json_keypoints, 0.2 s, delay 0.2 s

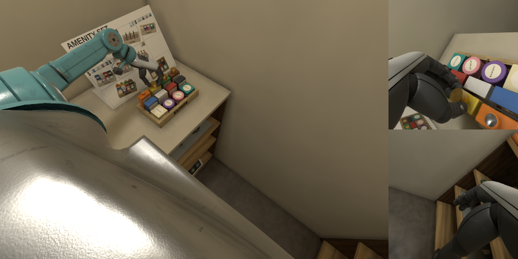R 138 -321 735, 0 0 -100, 88 -48 0, 96, tips 15 -12 123, 21 106 124, 4 106 125. L 389 529 968, -1 0 -100, -88 47 1, 17, tips 15 -30 124, 24 -63 125, 6 -62 124. Base. Head 40 58. Camera 85 44 1473, 40 34 -85, 65 -76 0
{"right": {"points": [138.6, -320.3, 855.2, 87.2, -292.8, 735.3, 189.1, -348.3, 735.0], "thumb": [15.0, -12.0, 123.1], "index": [21.2, 105.6, 124.2], "middle": [4.1, 106.3, 125.3]}, "left": {"points": [389.7, 528.4, 1088.5, 372.3, 537.4, 968.6, 405.0, 519.9, 968.3], "thumb": [15.0, -30.4, 123.6], "index": [24.2, -63.4, 125.4], "middle": [6.1, -61.6, 124.3]}, "base": [0.0, 0.0, 0.000], "head": [0.702, 1.016]}

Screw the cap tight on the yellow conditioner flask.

{"right": {"points": [138.8, -320.3, 855.2, 87.4, -292.8, 735.4, 189.3, -348.3, 735.0]}, "left": {"points": [390.4, 529.6, 1087.6, 387.0, 540.1, 967.6, 393.1, 518.7, 967.6], "thumb": [17.2, -52.6, 115.3], "index": [21.9, -50.4, 120.3], "middle": [5.8, -51.8, 120.2]}, "head": [0.699, 1.015]}
